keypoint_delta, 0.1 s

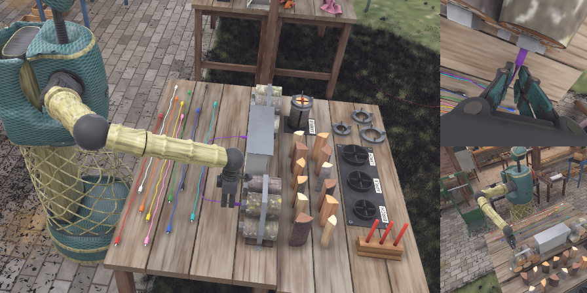R 87 1269 1063, -1 100 1, -5 1 -100, 14. Base. Camera 1405, 3 68 74, 100 -5 0

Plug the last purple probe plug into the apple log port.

R499500500501501506500501495
